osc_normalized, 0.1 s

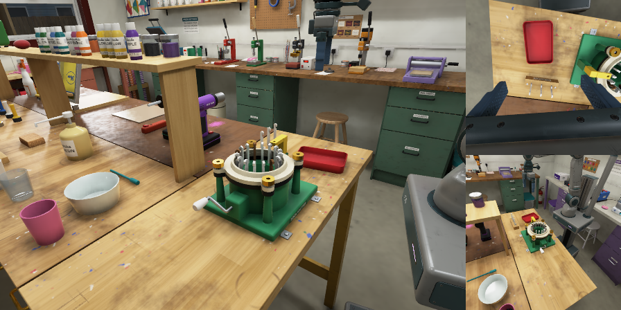R 430 -202 1189, 0 0 -100, 0 100 0, 110. Camera 316 643 1312, 39 -80 -44, -91 -42 -4

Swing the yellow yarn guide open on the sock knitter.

[0.006, 0.017, -0.010, 0.000, 0.000, 0.033, -1.00]
